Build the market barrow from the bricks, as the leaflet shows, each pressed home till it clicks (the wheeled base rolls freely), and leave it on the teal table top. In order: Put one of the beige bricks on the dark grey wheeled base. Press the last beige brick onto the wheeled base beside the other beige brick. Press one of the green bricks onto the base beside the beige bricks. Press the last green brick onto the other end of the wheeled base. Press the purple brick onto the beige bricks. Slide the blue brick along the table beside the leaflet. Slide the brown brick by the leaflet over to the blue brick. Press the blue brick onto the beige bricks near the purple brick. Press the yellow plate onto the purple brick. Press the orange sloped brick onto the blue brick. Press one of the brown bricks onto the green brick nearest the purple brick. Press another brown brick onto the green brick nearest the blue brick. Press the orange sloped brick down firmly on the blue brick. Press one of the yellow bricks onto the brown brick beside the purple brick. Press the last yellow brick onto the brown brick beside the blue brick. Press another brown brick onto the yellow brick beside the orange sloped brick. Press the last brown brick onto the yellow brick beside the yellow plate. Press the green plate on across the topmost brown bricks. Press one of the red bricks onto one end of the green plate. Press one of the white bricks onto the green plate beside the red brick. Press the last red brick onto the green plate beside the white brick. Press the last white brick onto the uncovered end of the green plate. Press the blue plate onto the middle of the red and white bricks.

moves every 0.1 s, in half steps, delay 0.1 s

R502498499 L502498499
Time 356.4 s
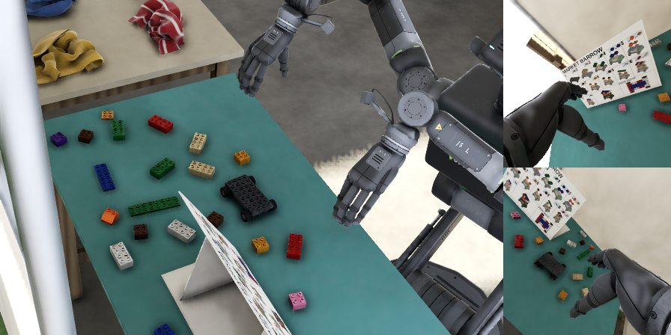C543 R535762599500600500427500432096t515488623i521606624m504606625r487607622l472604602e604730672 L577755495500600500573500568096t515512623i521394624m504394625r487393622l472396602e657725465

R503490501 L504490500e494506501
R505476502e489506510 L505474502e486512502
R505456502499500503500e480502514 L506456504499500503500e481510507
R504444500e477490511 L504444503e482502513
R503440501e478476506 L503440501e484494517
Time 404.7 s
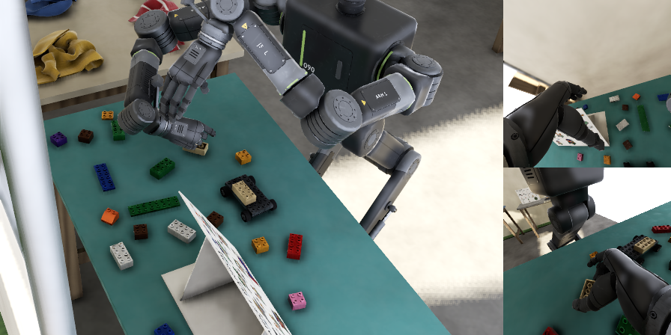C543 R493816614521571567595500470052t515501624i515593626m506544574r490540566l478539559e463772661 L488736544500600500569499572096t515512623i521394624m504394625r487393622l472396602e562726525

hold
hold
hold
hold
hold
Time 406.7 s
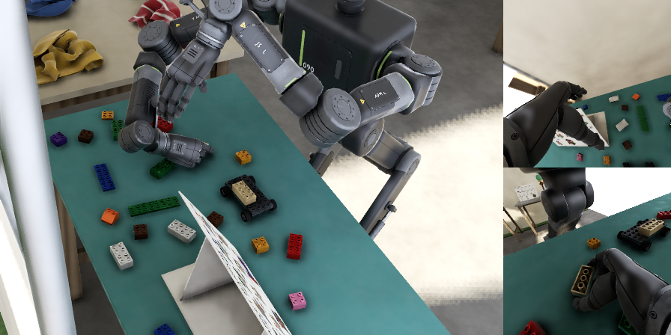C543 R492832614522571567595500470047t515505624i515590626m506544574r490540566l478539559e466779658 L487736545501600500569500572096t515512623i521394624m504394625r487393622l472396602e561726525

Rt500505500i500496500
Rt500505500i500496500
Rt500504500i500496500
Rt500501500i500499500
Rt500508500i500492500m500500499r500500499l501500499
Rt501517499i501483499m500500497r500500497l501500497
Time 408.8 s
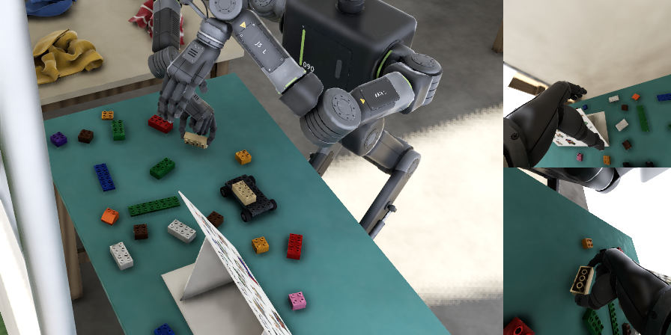C543 R493824614490594467595500470038t515511624i515584625m506545563r490542556l478541551e472754705 L487736545501600500569499572096t515512623i521394624m504394625r487393622l472396602e562726525

R503508507448500516500
R501508506458500514500
R501510502465500510500
R501520502477500509500
R500526500
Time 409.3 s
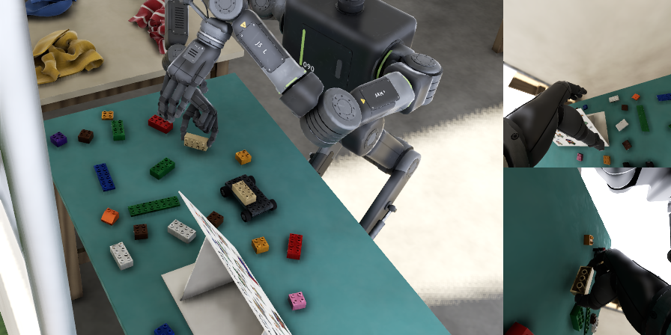C543 R493826615480572434595499470038t515511624i515584625m506545563r490543556l478542551e477743713 L487736545501600500569500572096t515512623i521394624m504394625r487393622l472396602e562726525

R502524499
R502518499
hold
hold
R504502500
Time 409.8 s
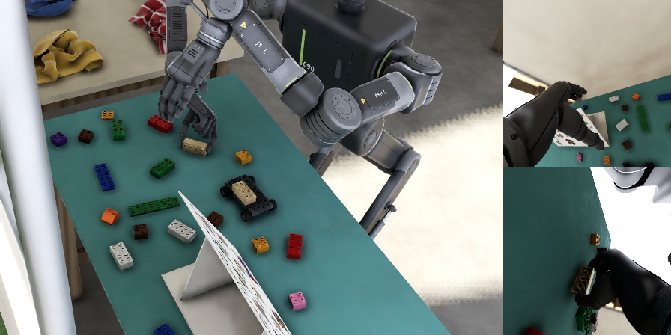C543 R493830615479571432595500470038t514511624i515584625m506545563r490543556l478542551e477746712 L487736545501600500569500572096t515512623i521394624m504394625r487393622l472396602e562726525

hold
hold
R503500501t502513499i501488500
R503498501t500501500i500499500
Rt500499500i500501500
Rt500499500i500501500
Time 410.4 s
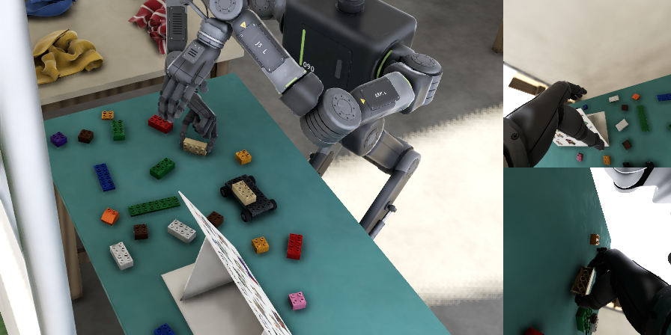C543 R493830615479571433595500470040t514510624i514585625m506545563r490543556l478542551e477746712 L487736545501600500569500572096t515512623i521394624m504394625r487393622l472396602e562726525

R502498499t501498500i501502500
R502496499t501498500i501502500
Rt501492500i501507500m500499504r500498502l500499501
R502492499t500491500i500507500m500500506r500498506l500498505
R502480499t500493500m500500506r500499505l500499504
R502464499502500499500t500499500i500501500m500500506r500500503l501499506
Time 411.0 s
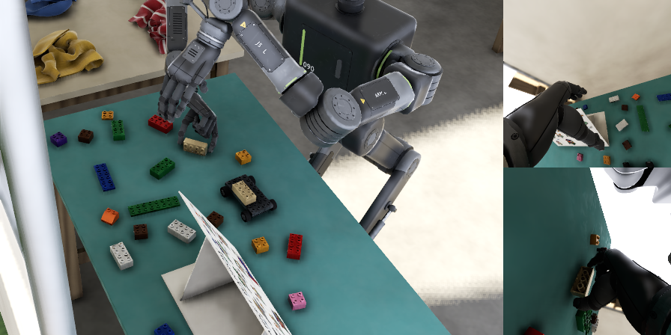C543 R493830615479571433595500470051t515502625i515592625m506544567r490541558l478540552e477745712 L487736545501600500569500572096t515512623i521394624m504394625r487393622l472396602e562726525

R503450496512500497500i500499500m500499505r500500502
R502442495521500492500r500500502l501499504
R500452491534500488500m500500502r500500502l500500502
R500472491547500486500r500500502
R497486490555500485500r500500502
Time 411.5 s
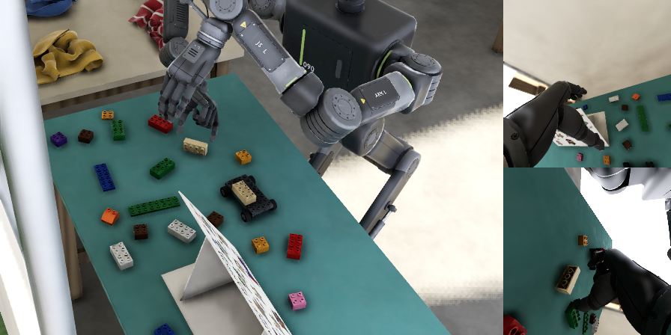C543 R493819615483580442596499471052t514501625i515593625m506544574r490541563l479539559e478740713 L487736545500600500569500572096t515512623i521394624m504394625r487393622l472396602e562726525

R495494489558502483500r500500502
R497498488562502481500e463588427
R498502487564502481500e461582410
R498504487565502482500e463572400
R501504488564500481500e470562395
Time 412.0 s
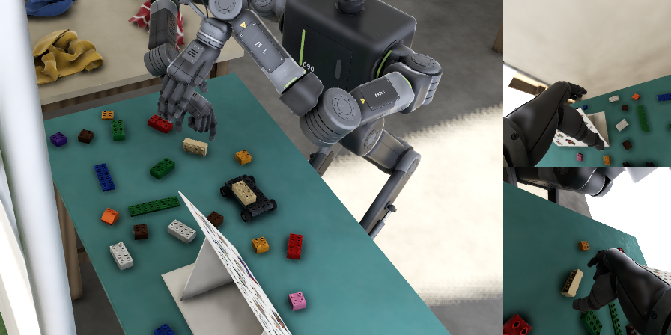C543 R492819614497599488595500470052t514501625i515593625m506544574r490541566l478539559e470759699 L487736545501600500569500572096t515512623i521394624m504394625r487393622l472396602e562726525

R501506488564500481500
R499506489564500481500
R500508491563500483500
R500508491558500483500
R503508492550500485500
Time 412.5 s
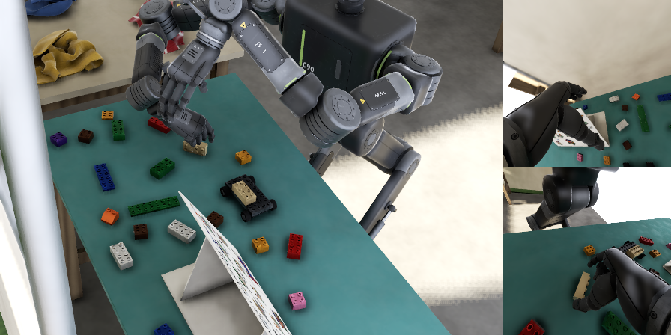C543 R492820613513590541595500470052t514501625i515593625m506544574r490541566l478539559e464772673 L487736545501600500569500572096t515512623i521394624m504394625r487393622l472396602e562726525

R501506493542500486500e498508435
R502504495531498492500
Re496492473
R503500501504500500500
hold
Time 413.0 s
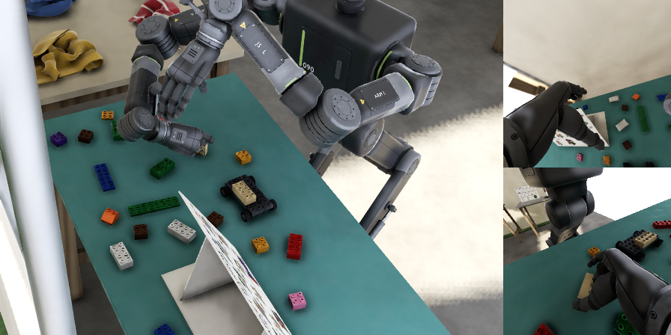C543 R492822613521571568596500470052t514501625i515593625m506544574r490541566l478539559e464775659 L487736545501600500569500572096t515512623i521394624m504394625r487393622l472396602e561726525

R503498501
hold
R503506496
R502516495500502500500
R502528495
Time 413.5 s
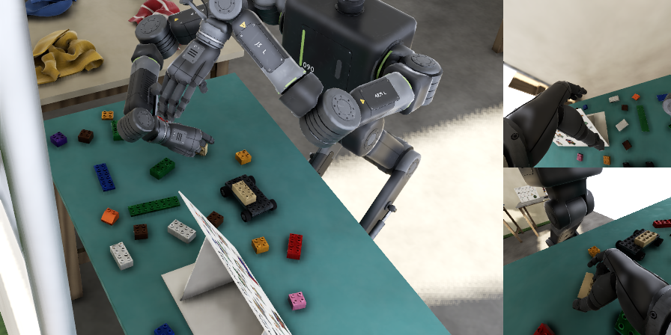C543 R492822613521571568595500470052t514501625i515593625m506544574r490541566l478539559e464775659 L487736545501600500569500572096t515512623i521394624m504394625r487393622l472396602e561726525

R501536497
R503534501
R503526501i500498500
R503512501t500504500i500495500
Ri500495500
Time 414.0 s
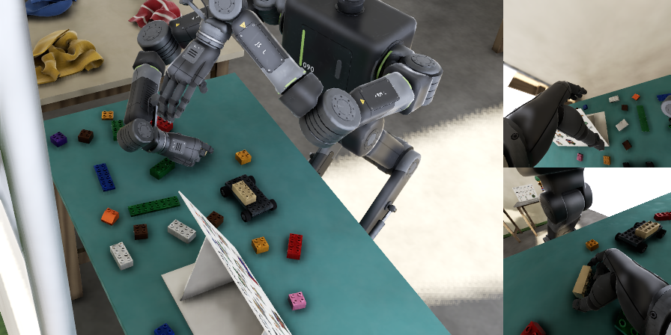C543 R492830612522570568595500469052t515501625i515592625m506544574r490541566l478539559e466778657 L487736545501600500569500572096t515512623i521394624m504394625r487393622l472396602e561726525

Ri500495500
R502498499t500504500i500495500
Ri500495500
Rt500504500i500495500
Ri500495500
Rt501505500i501494500
